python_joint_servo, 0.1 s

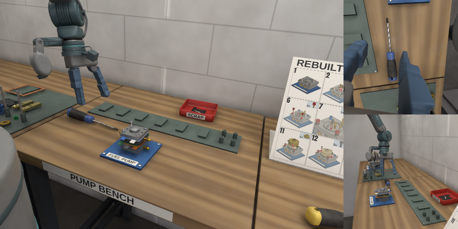R joints -13 34 119 -16 37 -41, 459 54 91, -12 -20 -97, -92 39 3, 68. Torso joints 291. Base. Camera -52 -417 372, 85 30 -43, 36 -93 7
arm.servo_j([-0.220, 0.600, 2.070, -0.281, 0.648, -0.716])
arm.gripper.move(0.068)
torso.move(0.291)
base.move(0.000, 0.000, 0.000)

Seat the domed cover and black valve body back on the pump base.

arm.servo_j([-0.155, 0.710, 1.903, -0.312, 0.990, -0.398])
